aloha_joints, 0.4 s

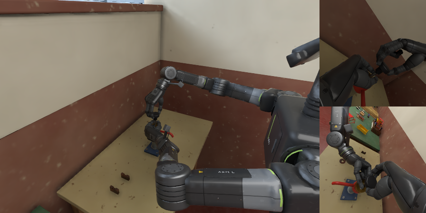R joints 86 28 -65 68 95 -76 -33, 589 -103 238, 1 0 -100, 35 94 0, 36, tips 15 20 124, 23 71 126, 6 70 125, -10 43 55, -22 41 51. L joints 84 19 -113 86 -42 -39 -139, 588 -105 188, 22 -97 -4, -97 -22 -1, 0, tips 15 -35 124, 16 -56 126, 6 -43 74, -10 -40 66, -21 -39 60. Torso joints 293. Base. Camera 246 612 724, 35 -80 -49, -91 -41 2
[1.459, 0.328, -1.975, 1.506, -0.739, -0.675, -2.425, 0.00, 0.015, -0.035, 0.124, 0.016, -0.056, 0.126, 0.006, -0.043, 0.074, -0.010, -0.040, 0.066, -0.021, -0.039, 0.060, 1.494, 0.491, -1.131, 1.191, 1.662, -1.328, -0.568, 0.37, 0.015, 0.020, 0.124, 0.023, 0.071, 0.126, 0.006, 0.070, 0.125, -0.010, 0.043, 0.055, -0.022, 0.041, 0.051, 0.293, 0.000, 0.000, 0.000]

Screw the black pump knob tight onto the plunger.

[1.458, 0.327, -1.974, 1.502, -0.741, -0.673, -2.423, 0.00, 0.015, -0.041, 0.123, 0.017, -0.050, 0.124, 0.006, -0.043, 0.074, -0.010, -0.040, 0.066, -0.021, -0.039, 0.060, 1.507, 0.551, -1.220, 1.514, 1.149, -1.299, 0.494, 0.22, 0.016, 0.042, 0.119, 0.022, 0.060, 0.123, 0.006, 0.059, 0.121, -0.010, 0.044, 0.055, -0.021, 0.041, 0.051, 0.293, 0.000, 0.000, 0.000]
